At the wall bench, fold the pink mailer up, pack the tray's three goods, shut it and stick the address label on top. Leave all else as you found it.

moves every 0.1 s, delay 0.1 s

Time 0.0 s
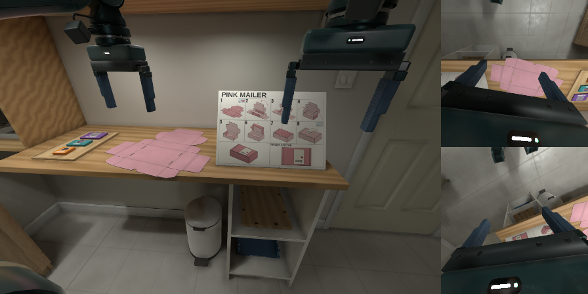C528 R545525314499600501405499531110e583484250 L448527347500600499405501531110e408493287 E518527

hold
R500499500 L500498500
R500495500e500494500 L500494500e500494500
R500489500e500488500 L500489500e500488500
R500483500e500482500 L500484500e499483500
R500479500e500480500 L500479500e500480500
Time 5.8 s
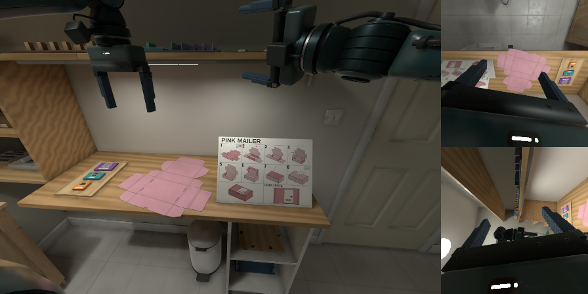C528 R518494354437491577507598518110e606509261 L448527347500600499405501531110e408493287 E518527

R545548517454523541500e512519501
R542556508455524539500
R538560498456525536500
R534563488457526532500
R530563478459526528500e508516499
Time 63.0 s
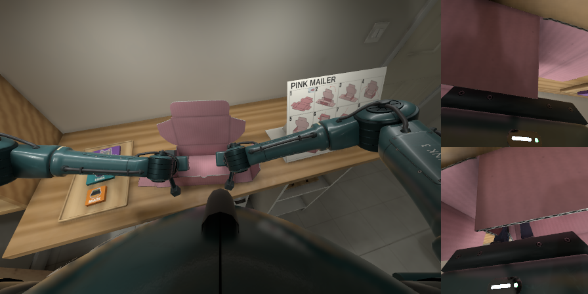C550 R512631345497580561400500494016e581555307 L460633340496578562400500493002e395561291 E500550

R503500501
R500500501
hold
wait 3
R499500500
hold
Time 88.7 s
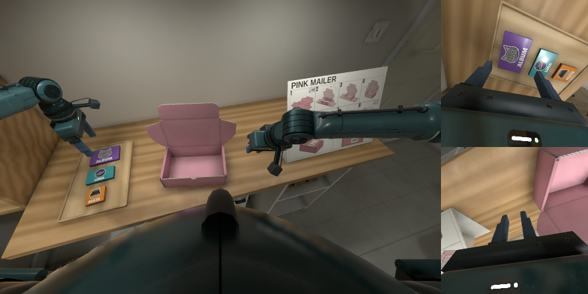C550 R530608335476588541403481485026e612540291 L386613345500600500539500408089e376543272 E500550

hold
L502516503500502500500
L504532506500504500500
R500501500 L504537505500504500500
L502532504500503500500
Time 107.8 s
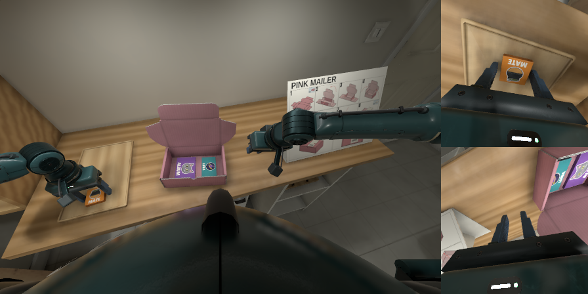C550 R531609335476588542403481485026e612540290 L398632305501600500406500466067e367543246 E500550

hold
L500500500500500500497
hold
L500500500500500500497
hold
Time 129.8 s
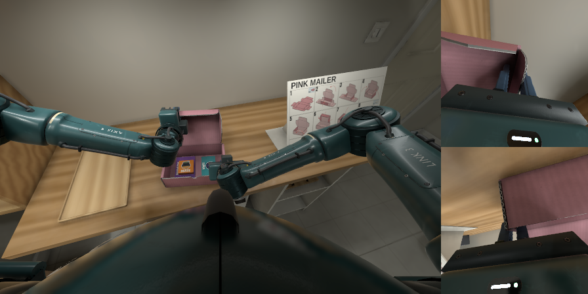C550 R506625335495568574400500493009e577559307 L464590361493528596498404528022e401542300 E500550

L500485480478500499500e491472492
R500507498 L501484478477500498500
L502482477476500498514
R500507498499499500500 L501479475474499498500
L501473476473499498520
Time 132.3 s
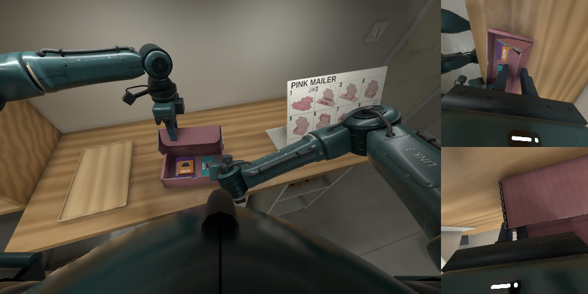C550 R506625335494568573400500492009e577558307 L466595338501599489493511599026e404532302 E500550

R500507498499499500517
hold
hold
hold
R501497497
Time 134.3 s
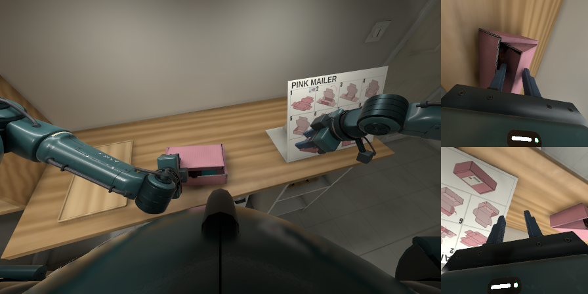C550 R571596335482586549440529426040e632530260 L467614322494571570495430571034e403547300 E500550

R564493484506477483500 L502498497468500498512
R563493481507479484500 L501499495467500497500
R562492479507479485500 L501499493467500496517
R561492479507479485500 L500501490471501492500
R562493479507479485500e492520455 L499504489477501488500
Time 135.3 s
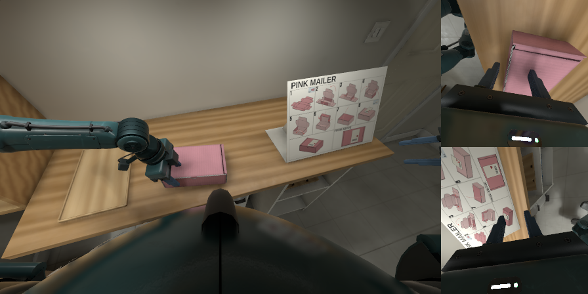C550 R629589316486582555519557420040e632552212 L467619317527596512492489599060e387542287 E500550

L498506499501500496480
R500501502500500499500 L502486501496499499500
L509466505493499497500
L526460516489500490500
L540469525483500483500
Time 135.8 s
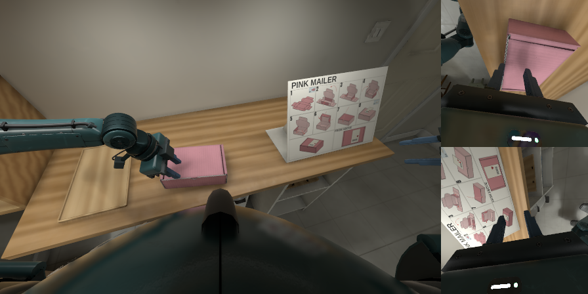C550 R630589316487582555520557420040e632552211 L469610318537592512491491599040e382541282 E500550

L549475531479500480500
L550476532479499479500
L550475532480499479500e537517530
L548475532480499479500e541520528
L548475533480499479500e547522527
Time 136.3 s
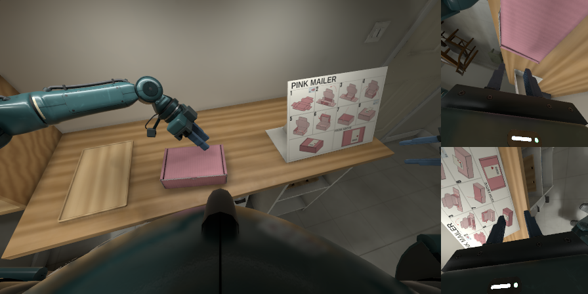C550 R629589316487582555520557420040e632552211 L494596335567572482495529596040e397546296 E500550

R500500500 L544477531481499480500
L528485520488499487500
L510494508
hold
hold
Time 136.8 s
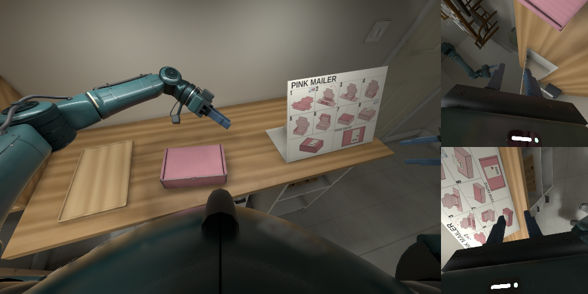C550 R629589316487582555520557420040e632552211 L509588345581549469503550587040e416554306 E500550

L500501501
hold
hold
R501500500
hold
hold
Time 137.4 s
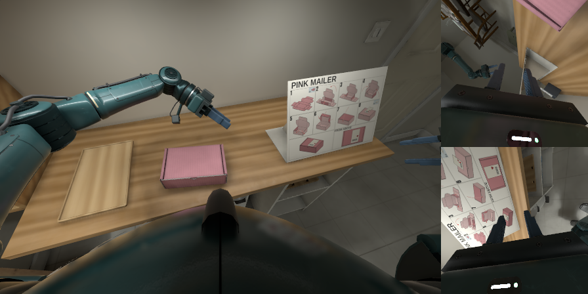C550 R630589316487582555519557420040e632552211 L509588345581550469503549587040e416554305 E500550

hold
B500499500
B500496502
B501492504
B502488507
B502484509
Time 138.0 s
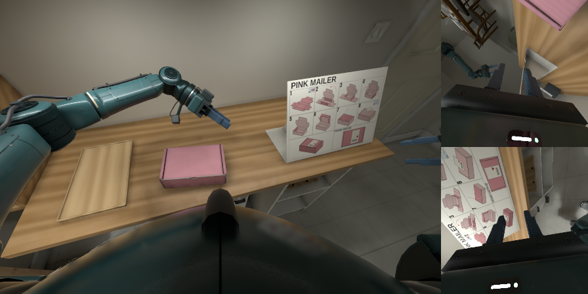C550 R630589316487582555520557420040e632552211 L509588345581550469503549587040e416554306 E500550

L500500500 B502480511
B503477512
B504473514
B504470516
B504467517
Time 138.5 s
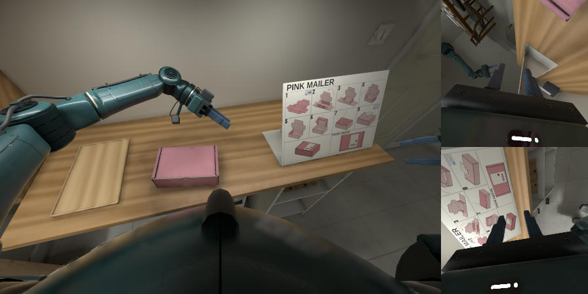C550 R630589316487582555520557420040e632552211 L509588345581550469503549587040e416554306 E500550

B504465518
B505464519
B505462521
R500500500 B506461521
B506460521
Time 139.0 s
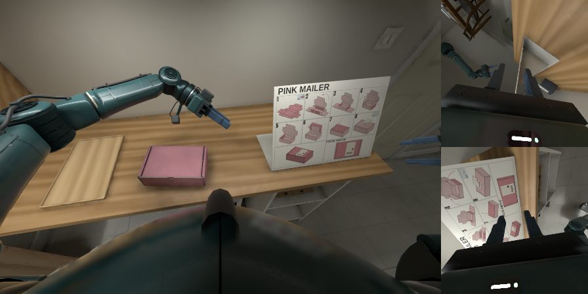C550 R630589316487582555520557420040e632552211 L509588345581550469503549587040e416554305 E500550

B505461521
B505461521
B505462521
B505462520
B505464519
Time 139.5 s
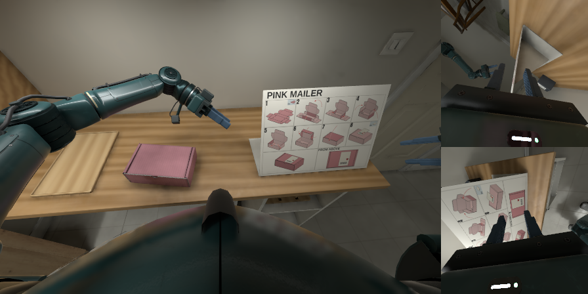C550 R630589316487582555519557420040e632552211 L509588345581550469503549587040e416554306 E500550

B505466517
B504469516
B503472515
B503475514
B503478512
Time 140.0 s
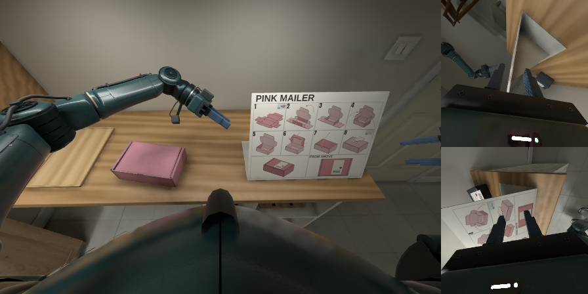C550 R630589316487582555519557420040e631552211 L509588345581550469503549587040e415554305 E500550

B502482510
B502486508
B501490505
B501494503
hold
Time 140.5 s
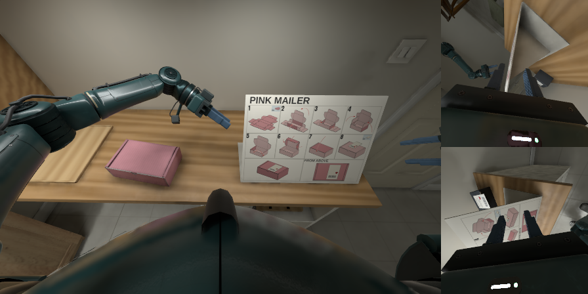C550 R630589316487582555519557420040e632552211 L509588345581550469503549587040e416554305 E500550

hold
hold
hold
hold
L520498498500500500497
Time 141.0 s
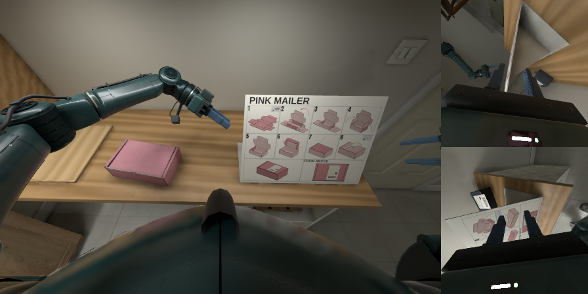C550 R630589316487582555519557420040e632552211 L509588345581550469503549587040e416554305 E500550

L539496496
L546496496500500500497
L537499498e526498508
L521500499500499500497
L508500500
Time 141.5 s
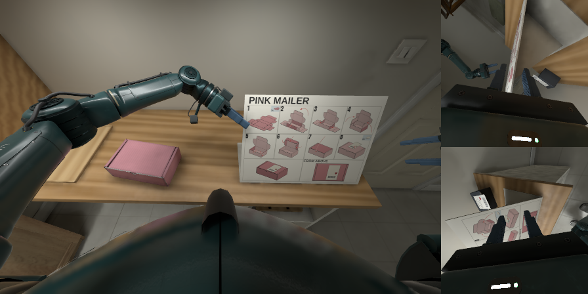C550 R630589316487582555519557420040e631552211 L525587344581550469503550587034e426554309 E500550

L501500500500500500497
hold
L500500500500500500497
hold
L499500500500500500497
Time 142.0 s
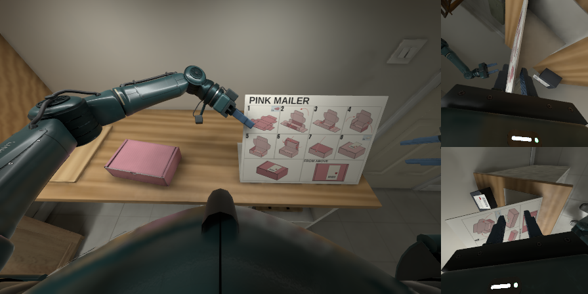C550 R630589316487582555519557420040e632552211 L527587344581550469502550587025e428554309 E500550

hold
L500500500500500500497
hold
L500500500500500500497
hold
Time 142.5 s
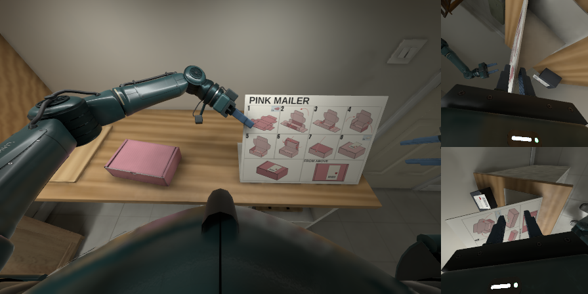C550 R630589316487582555519557420040e632552211 L527587344581550469502550587019e428554309 E500550

L500500500500500500497
hold
L500500500500500500497
hold
L500500500500500500497
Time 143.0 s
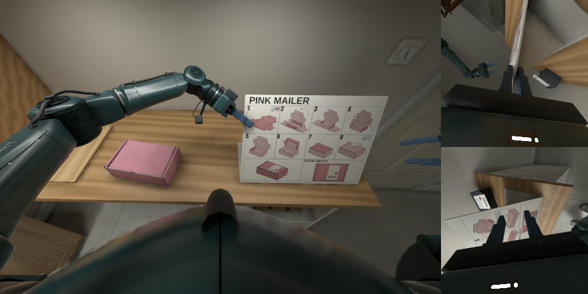C550 R630589316487582555519557420040e632552211 L527587344581550469502550587010e428554309 E500550

hold
L500500500500500500497
hold
hold
hold
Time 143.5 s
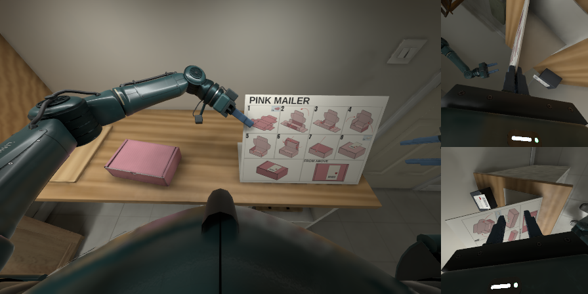C550 R630589316487582555519557420040e632552211 L527587343581550469502551586003e428554309 E500550

hold
L494501501502500500506
L487501501
L476501501
L469500500501500500506
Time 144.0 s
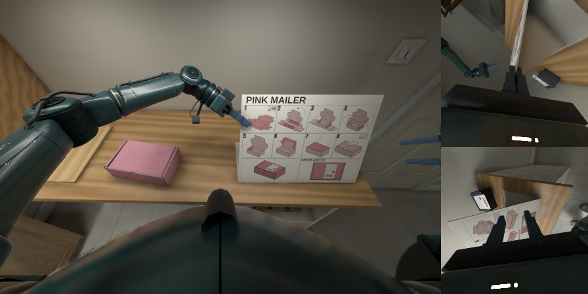C550 R630589316487582555519557420040e631552211 L523587344581550469502550587003e426554309 E500550

L465500501e474498492
L465500500e476497492
L465500500e478498492
L467500500e479498491
L473500501
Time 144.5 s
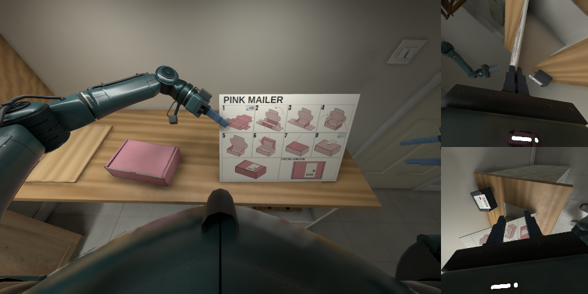C550 R630589316487582555519557420040e632552211 L506587344581550470501550587003e413553305 E500550

L482499501
L491500500
hold
hold
hold
R493505522
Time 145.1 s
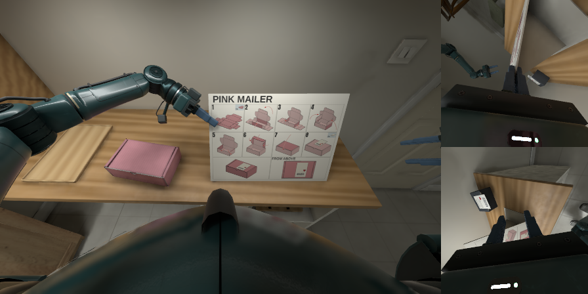C550 R630589316487582555519557420040e632552211 L499587344581550470501550587003e408553302 E500550

R487510544500499500500
R483513555500498500500
R483513555
R484512554500499500500
R484512554500499500500
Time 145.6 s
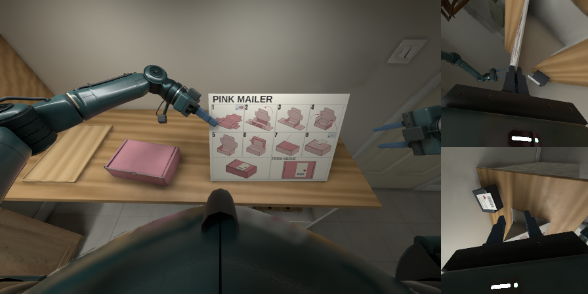C550 R624594336486582555521557421040e636542231 L499587344581550470501550587003e408553302 E500550

R484512554500498500500
R483513554
R484512554501499500500
R485511551501499500500
R490507533
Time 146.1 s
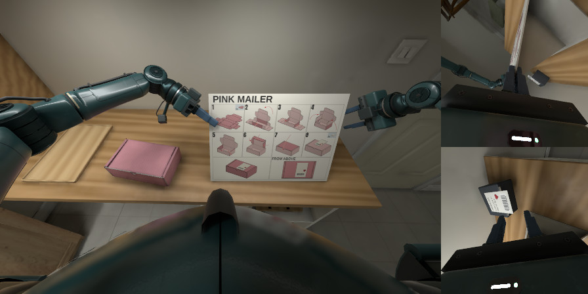C550 R616600364484582554523557421040e631534262 L499587344581550470501550587003e409553302 E500550

R496503512
hold
hold
R500500501
hold
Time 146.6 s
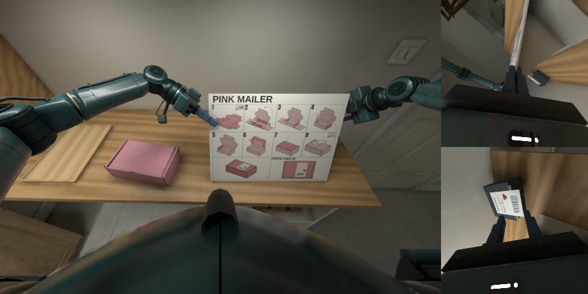C550 R613602372484582555524557421040e627534271 L499587344581550470501550587003e408553302 E500550

R500510505e496502508
R499529514e488509521
R497537520500500500497
R496530520500500500497
R496514515500500500487
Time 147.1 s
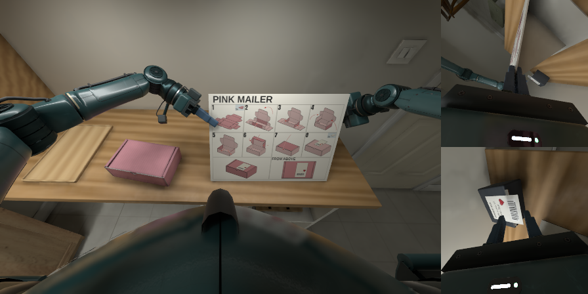C550 R613611377484582555524557421037e623538278 L499587344581550470501550587003e408553302 E500550

R498502507
R499495504501500500484
R500495501
R501498499500500500485
R501500496
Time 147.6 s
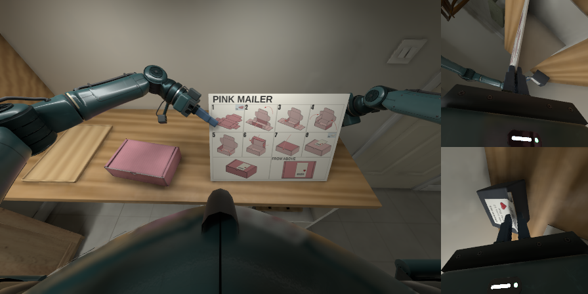C550 R612614381483582555524557422012e620540282 L499587344581550470501550587003e408553302 E500550

R501503495
hold
R501503497
R499495503
R497486511
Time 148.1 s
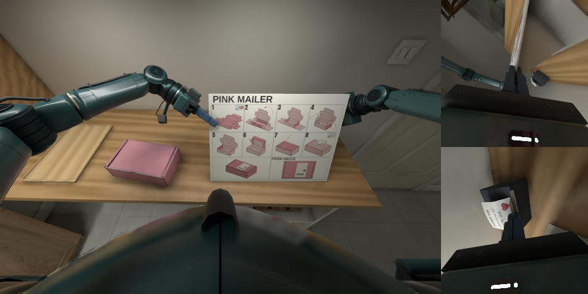C550 R612612382483581556523559422000e621540281 L499587344581550470501550587003e409553302 E500550

R494476520
R493472522
R493470523e483489517
R493469522
R493468521
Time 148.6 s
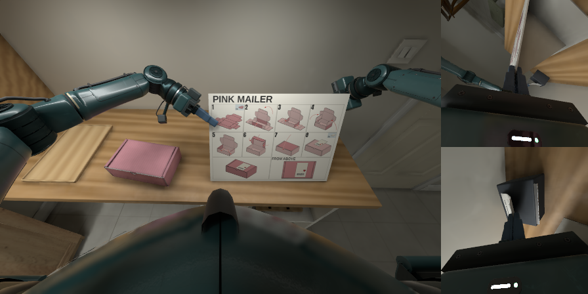C550 R609601390483582555524557421000e615537288 L499587344581550470501550587003e408553302 E500550

R497462512502500500500
R502450499505501501500
R508441484509501503500e528475468 L500500499
R511439474512501504500e535477454
R510443466513501504500e535483447
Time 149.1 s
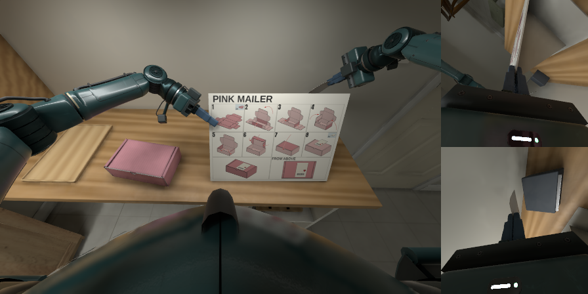C550 R609578393482578560522563425000e616528285 L499587344581550470501550587003e409553302 E500550

R507447460513502504500
R503452454513502504500
R499458449512502503500
R497461445511502503500
R496463444511502503500
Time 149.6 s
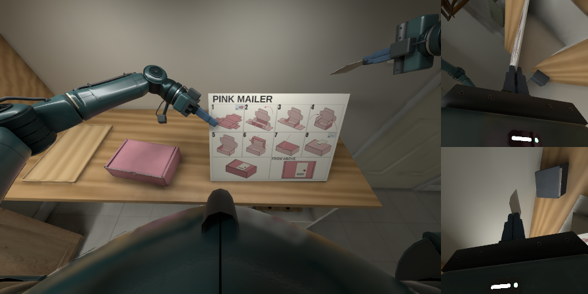C550 R611551372481560578515580442000e633527256 L499587344581550470501550587003e408553302 E500550

R497472456508502502500
R498486478504501501500
hold
hold
R500501500
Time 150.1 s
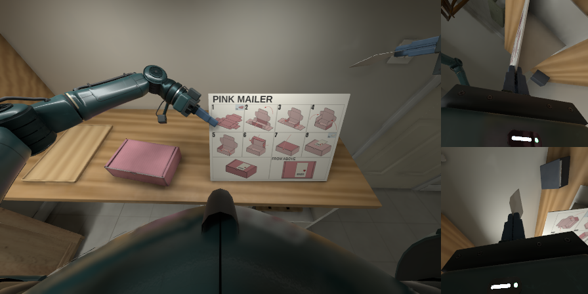C550 R610539354481550585511587452000e636536239 L499587344581550470501550587003e408553302 E500550

L503500499
L509500499
L518500500
L528500500
L534500500
